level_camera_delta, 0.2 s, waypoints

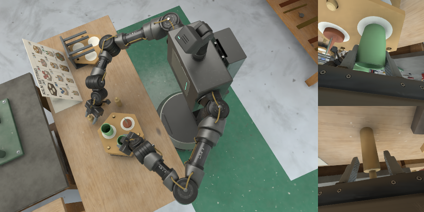R -448 1419 414, -42 79 -45, 72 0 -69, 58. L -222 1286 250, -53 79 29, -48 0 -88, 55. Base. Camera 1495, -2 94 33, 100 2 0

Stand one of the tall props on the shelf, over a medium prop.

R500505499500500500461 L500500500500500500516 B500500500
